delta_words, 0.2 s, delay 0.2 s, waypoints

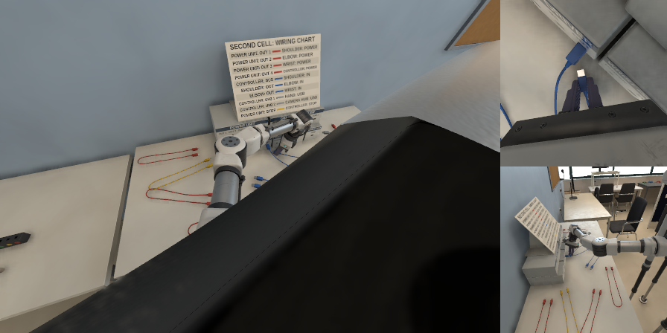R 140 619 597, -33 94 10, 32 1 95, 14. Base. Head -37 51. Camera 635, 0 78 63, 100 0 0

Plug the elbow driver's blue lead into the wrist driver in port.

R right 1 up 11 near 1 tipaway 0 close 14
